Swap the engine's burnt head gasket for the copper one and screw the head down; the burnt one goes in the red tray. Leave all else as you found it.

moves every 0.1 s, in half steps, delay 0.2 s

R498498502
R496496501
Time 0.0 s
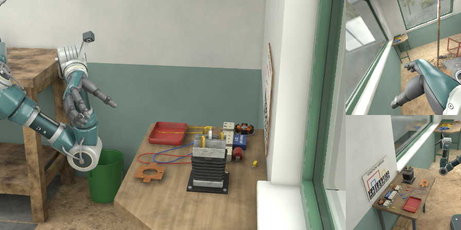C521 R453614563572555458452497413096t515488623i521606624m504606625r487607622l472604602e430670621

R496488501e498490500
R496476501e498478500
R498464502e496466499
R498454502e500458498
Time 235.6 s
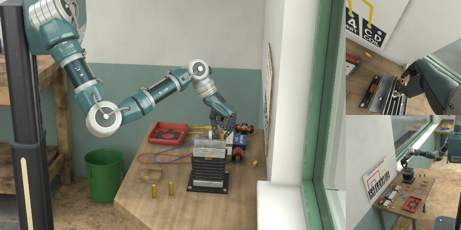C521 R537661636491600500599509492007t515532624i516562625m507545563r490543556l478541551e448634599

R496498501504382489500m500497505
R498500500507386491500m500498504r500497504l501498503
R500500500507388495500i499501500m500498504r500498504l501499503
R500500500506386499500i499501501m500500502l501499503e561464515
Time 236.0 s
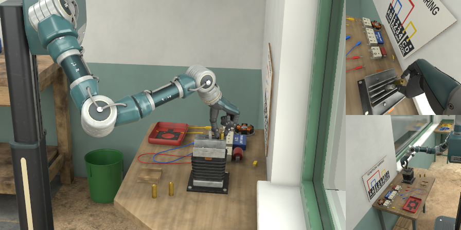C521 R537661636499600498566502575008t515530624i516563625m507542569r490540561l479539555e448626586

R500498502502384500500m500500502r500500502l500499502
R497500505502382500500m499500502r500500502l500500502
R499496504502398500500r500500502l500500502
R496498503502422500500m500501502
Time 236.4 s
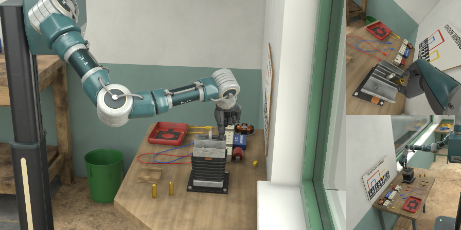C521 R538661636500600500491500600009t515530624i515565626m506541571r490540565l479539558e463618591

R496498503500454500500r500501501
R496498501
Rm500501501
hold
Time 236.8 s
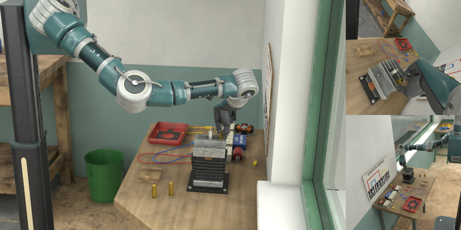C521 R538661636500600500464500593009t515530624i515565626m507542573r490540566l479539559e471613597

Rm499501501
hold
hold
R496502503
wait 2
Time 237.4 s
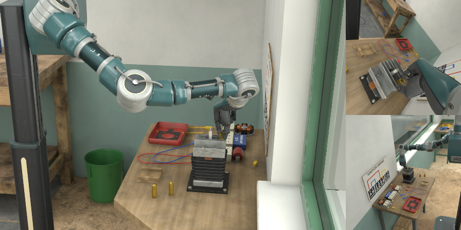C521 R538661636500600500464500593010t515530624i515565626m506543574r490540566l479539559e471613597

hold
R498498502t500503501i501494500
R498498502500502500500i501493500
R498498502500506500500t500504500
R496498501500512500500t500502499i500497499
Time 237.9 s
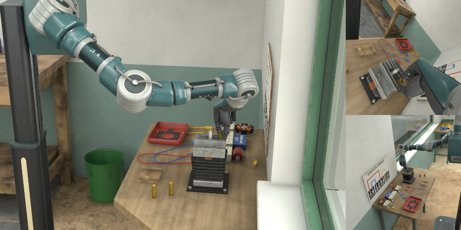C521 R538661636500600500465500594006t515531625i516561626m506543574r490540566l479539559e471613597

R498498500498530500500t501507498i501492497m500500499r500500499
R498498500498554500500t501513496i502486495m500500497r500500497l501500498
R498498500500586498500t502516494i503483493
R498498498500610498500t502515495m500500497r500500497l501501497
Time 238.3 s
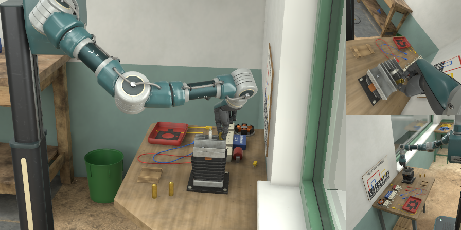C521 R538661636499600499479500598003t515534624i516559626m506544574r490540565l479539559e466616594

R496498501500620500500t502516495i503483494m500500497r500500497
R496498503500620500500t502515495m500500497r500500497l501500498e424554491
R496498503500618498500i503482493m500500497r500500497l500500498
R496498503500616498500m500500497r500500497l500500498e451556536
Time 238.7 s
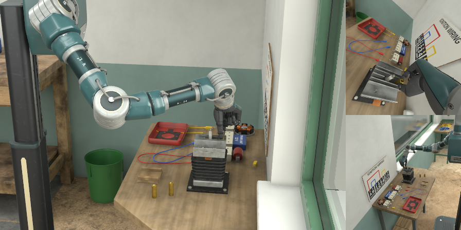C521 R538662636499600499552501585001t514535624i516559626m506544570r490540561l479540556e450625587

R498498502500618500500
R496498503500624500500m500500497r500501498l500501498
R497498505498626500500
R497498505498628500500m500500497r499501498l500501498
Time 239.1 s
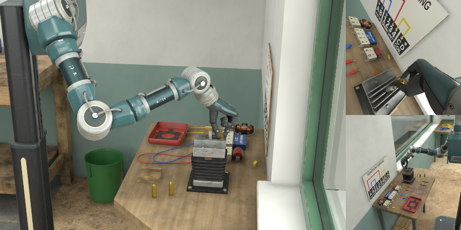C521 R537662636499600501598501519002t514535624i516558625m506544566r491540559l479540553e442636597

R497498505498628500500e542514605
R497498505498626500500e557494596
R497498505498616502500t503516495m500501499r500502499l500501499
R497498507498602502500
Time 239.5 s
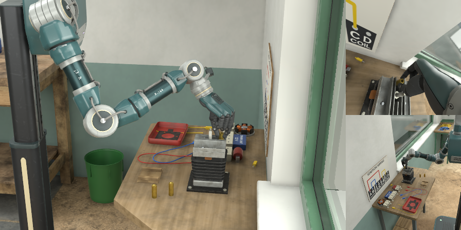C521 R537661636500600501576501435002t514534624i516558625m506544563r490541557l478541551e449640618

R497498507498568502500
R497498507498530502500
hold
hold
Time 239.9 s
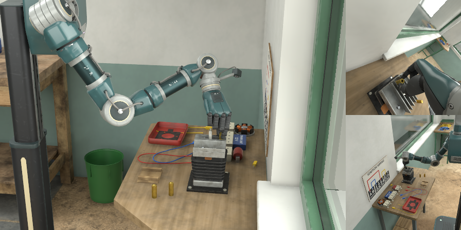C521 R537661636500600501525501403002t513534624i516558625m506545563r490543556l478542551e456638631

hold
R497498507500492500500t504515495i503485495
R497496505500478500500t502507498i501493498
R499496504502440502500t500499500i500499500e477510445
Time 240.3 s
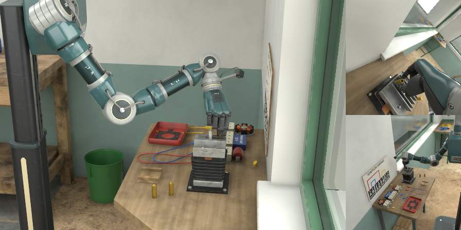C521 R537661636500600501526501403002t514534624i516558625m506545563r490543556l478542551e456638630

R502498502505404503500t499498500i499500499
R500498500507384507500t499497500i500500499
R500498500507378509500t499498500i500501499e470490397
R500498502505378505500t500497500i500502500
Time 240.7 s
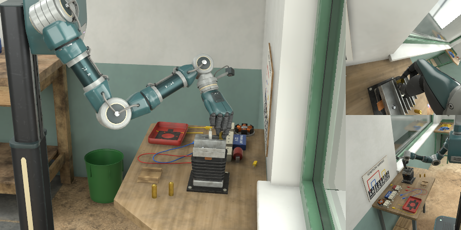C521 R537661636496600502575505434006t514532624i515561626m506545563r490543556l478542551e449640616

R501498504502378502500t500498500
R499498504501378496500m500500502r500499501l500499501
R498500500503378491500i500501500r500499502
R498498498507382491500m500499505r500499504l500499503
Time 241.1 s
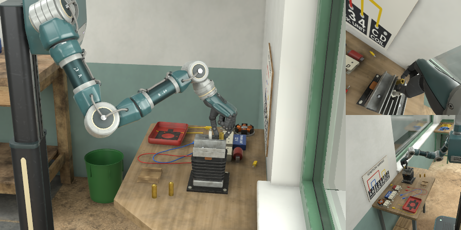C521 R537661636492600499600508504009t514530624i515563626m506545563r490543556l478542551e446634597

R500498498507384493500t501499500m500499507r500499503
R500498502505382495500m500500505r500499506l501499506
R500500502506380497500m500501504r500499505l501500504e567460514
R498500502504380499500i499500500m500500502r500499505l500500503
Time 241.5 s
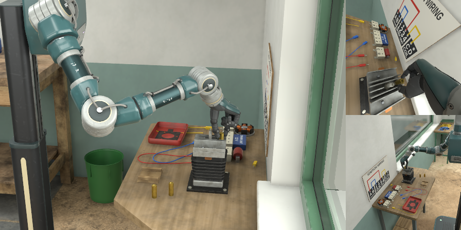C521 R537662636499600498555502583010t515529624i516564626m506544570r490541561l478540555e451625588

R499498504502382502500m500500502r500500502l500500502
R498496502502400500500m500500502r500500502
R496496503502424500500m500500502
R494498501500456500500
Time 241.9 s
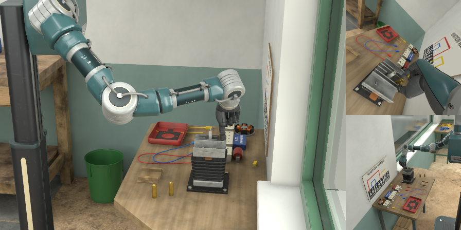C521 R538662636500600500486500599010t515529624i515564626m506544572r490540565l478540558e467616596

Rm500499501l501499501
hold
hold
hold
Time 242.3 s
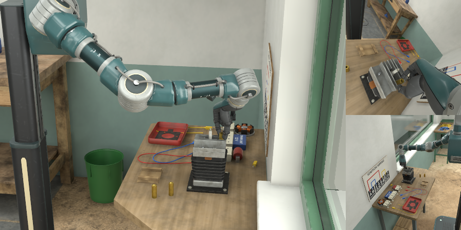C521 R537661636500600500460500592010t515529624i515564626m506544574r490540566l479539559e471613599

hold
Rt500504500i501494500
R498500502498502500500
R498500502498506500500t500504500
R498498502500512500500t500504500i500499499
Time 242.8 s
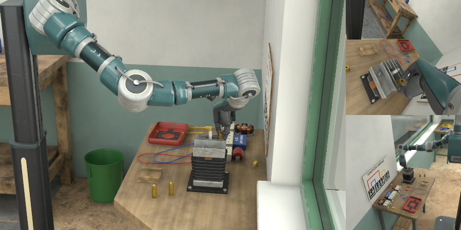C521 R538662636500600500461500592005t515532624i516561626m506543574r490540566l479539560e471613599

R498498500500530500500t500499500i500497499
R498498500500554498500t501507498i502488497m500500499r500500498l500500499
R498500500500582498500t502516494i504480493m500500497r500500497l500500497
R498500498500604500500t502521492i504476490
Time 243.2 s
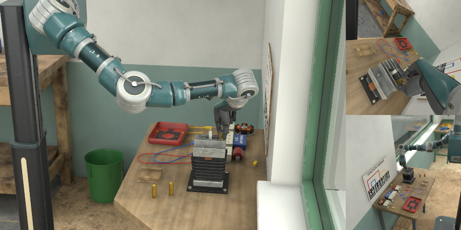C521 R538662636499600500475500597004t515533624i516560626m506543574r490540566l479539560e467616595

R498498498500616500500m500500497r500500497l501500497
R496498501500618500500t504521492i502477489m500500497r500500497
R496498501500618498500m500500497r500500497l501501498
R496498503500616498500i503477490m500500497r500500497l500500498e450544514
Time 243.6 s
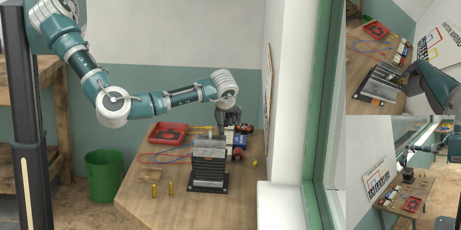C521 R538662636499600499546501589001t514535623i518558626m506543570r490540562l479539556e451625588

R496496503500616500500
R498496500500616500500t507520493i504478491m500500497r500501497l500500498
R498496502500604498500
R495496505498588498500t510518494i502480492m500500497l500501498
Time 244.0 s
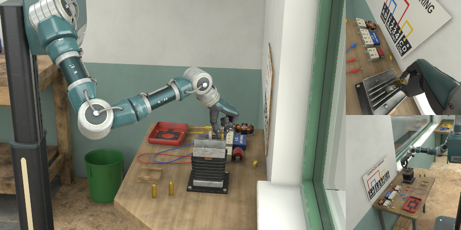C521 R538662636499600501598501518000t510535623i517557626m506543566r491540559l479539553e443634594

R493496509498578500500t510515495i503485494m500501498r499501498
R493498509498574502500t506511496i503486494m500501498l500501499
R496498513500574502500t505508498i502489496r499501499l500501499
R497498517500570500500t504504499i501492497m500501499r500502499e531502566
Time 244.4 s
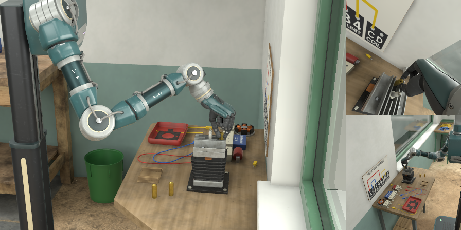C521 R537661634500600500594500466000t511538623i516555625m507544564r490541557l479540552e444640607

R499496516500548500500t505507498i501489495l500501500e526496538
Rt507505499i502489496
Rt508504499i502490496
Rt508503500
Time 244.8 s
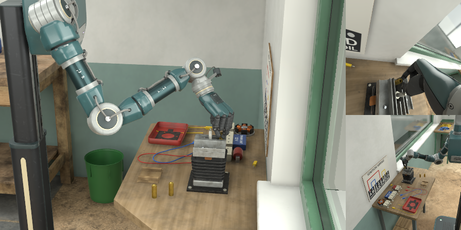C521 R537661634500600500573500431000t508541621i516554624m507545563r490543556l478542551e448640615

R499498504500500500500t507502500i501492497
hold
Rt507504499i501491497
hold
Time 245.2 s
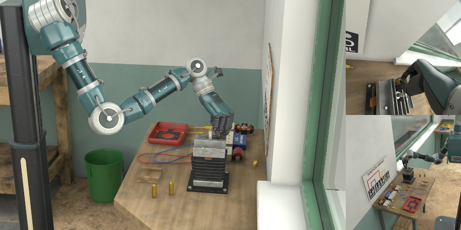C521 R537661634500600500572500431000t509540622i517553624m507545563r490543556l478542551e448640615

hold
R500498514500498500500t506500500i501496498m500499501r500499501l500500501
R501498520500496500500t506489502i499510501m500498504r500499502l501499504
R501498520t506478503i499522501m500497508r500496506l501498507
R501498518500496500500t506477503i498523501m500499506r500498506l500498504
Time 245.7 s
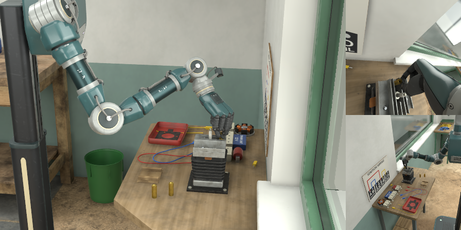C521 R537661634500600500573500431000t509540622i517553624m507545563r490543556l478542552e448640615

R499488506t502485501i499517500m500500504l500500502
R496472501t501494500i500506500m500501505r500500502l500500502
R478450491500498490500r500500502
R455436485500496474500r500500502
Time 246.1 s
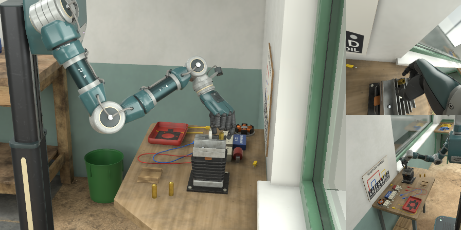C521 R538660637500600500574500433029t515516625i515578626m507543571r490540563l478540557e449640616

R420456468497494456500r500500502
R392494456493492444500r500500502l501500501e334524404
R379530452490490447500
R382552455487488457500l501499501
